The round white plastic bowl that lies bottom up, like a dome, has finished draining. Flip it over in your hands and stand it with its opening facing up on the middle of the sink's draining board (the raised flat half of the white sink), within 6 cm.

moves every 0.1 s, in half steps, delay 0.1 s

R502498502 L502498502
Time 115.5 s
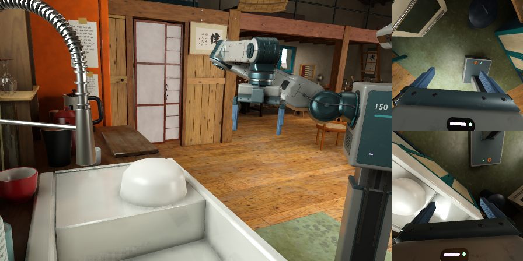C513 R545545443500600500594500466110e529491532 L728554352500600500406500534110e774450414

R502494502 L502494502
R502486502e500486500 L502486502e498488498
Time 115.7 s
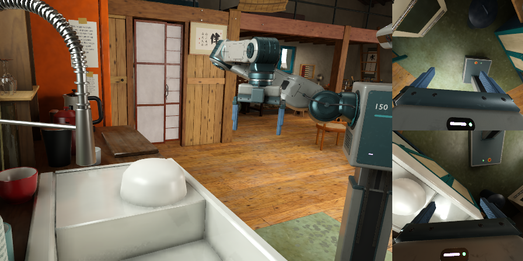C513 R545545443500600500594500466110e529491532 L728554352500600500406500534110e774450414

R502472502e500476500 L502474502e498474498
R503458504e498462498 L502460502e500460498
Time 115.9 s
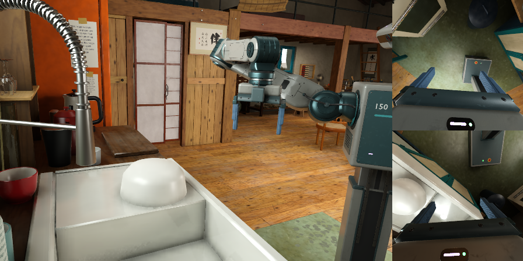C513 R545544443500600500594500466110e530490532 L728553352500600500406500534110e774450414

R501446504e502444500 L501446504e498448500
R501432504e510428500 L501432504e497442505
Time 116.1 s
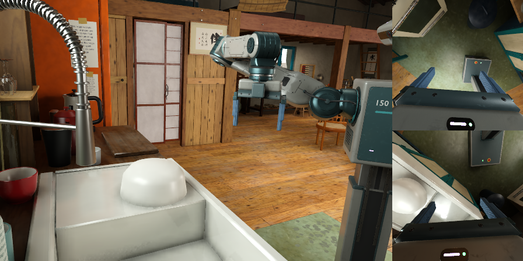C513 R545541443500600500594500466110e530487532 L728550352500600500406500534110e774447414

R500432502e508428501 L503432504e497440505
R502432502e508428501 L502434502e496440503
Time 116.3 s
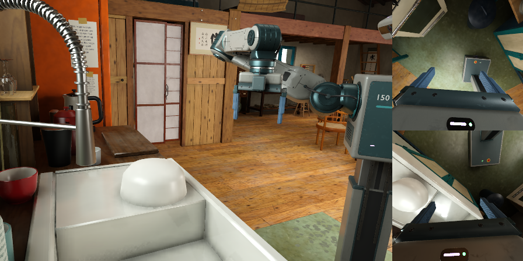C513 R545535443500600500594500466110e530482532 L728544352500600500406500534110e774442414

R502438502e504434499 L502438502e498442500
R502442502e502440498 L502442500e498444498
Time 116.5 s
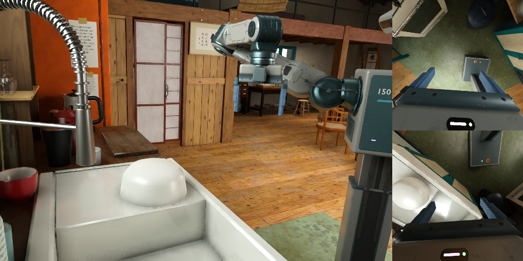C513 R545530443500600500594500466110e531477532 L728539353500600500406500534110e774438415

R502442502e500442498 L502442500e498444498
R502442502e500442498 L502442502e500444498
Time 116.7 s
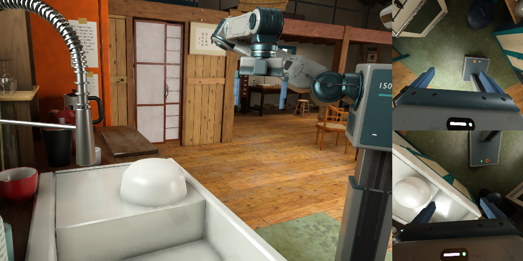C513 R545526443500600500594500466110e531472532 L728535352500600500406500534110e774433415

R502440502e502440500 L502440502e498442498
R503442504e500442498 L503444504e500444498
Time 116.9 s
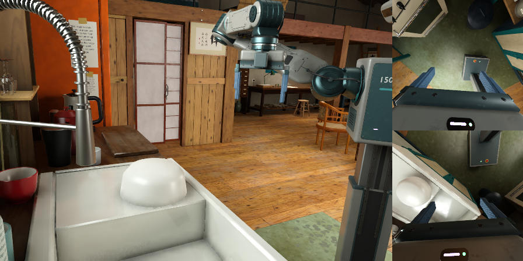C513 R545521443500600500594500466110e531467532 L728530352500600500406500534110e774429415

R503442504e500442498 L503444504e498444498
R503442504e500444498 L502444502e497444496
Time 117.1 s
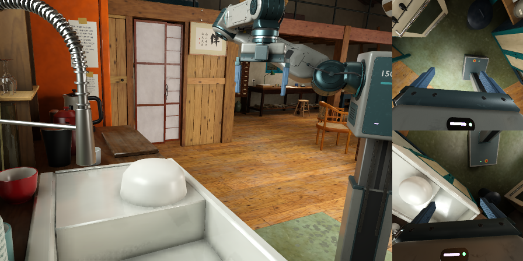C513 R545517443500600500594500466110e531463532 L728526352500600500406500534110e774424415

R500442502e500440498 L500442502e498442498
R500442502e500440498 L500440502e498442498
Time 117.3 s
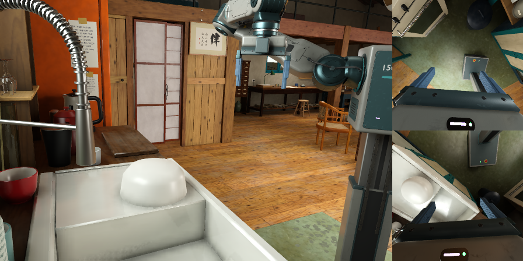C513 R545512443500600500594500466110e531459532 L729521352500600500406500534110e774420415

R500440502e502440498 L500440502e498442498
R502442502e500442498 L502442502e500444498
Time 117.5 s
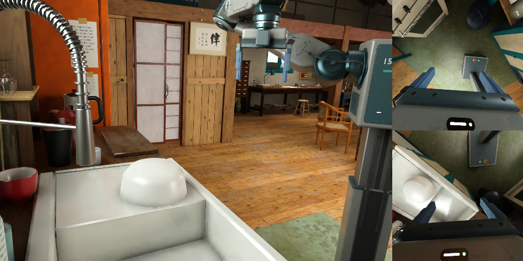C513 R545508443500600500594500466110e531454532 L728517352500600500406500534110e774415415

R503444504e498446498 L502446502e499444496
R503452504e491456497 L502452502e501448492
